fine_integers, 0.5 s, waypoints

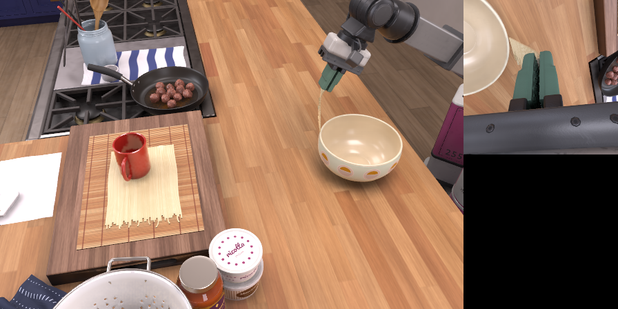R 627 -464 257, 38 -25 -89, 50 -76 42, 4. Camera 1426 -164 792, -60 -43 -67, -57 82 -2
62696,-46411,25693,26156,8431,4128,371

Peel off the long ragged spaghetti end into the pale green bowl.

59176,-37853,22533,26209,8986,4266,471
